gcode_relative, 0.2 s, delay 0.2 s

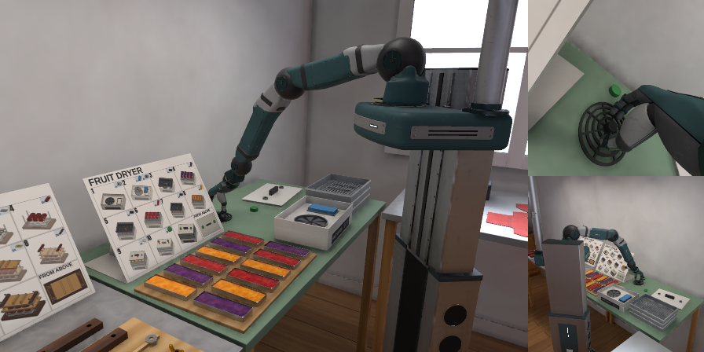R 523 -464 19, 0 0 -100, 69 -72 0, 42, tips 15 18 125, 24 75 126, 7 75 125. Base. Camera 492 957 548, -10 -96 -26, -100 10 2

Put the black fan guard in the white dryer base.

G91 G1 X0.0 Y0.0 Z0.0 A0.0 B0.0 C0.0 S27.7
M100 (thumb) 0.1 2.1 -0.5
M100 (index) 0.0 -4.6 -0.5
M100 (middle) 0.0 -2.8 0.0
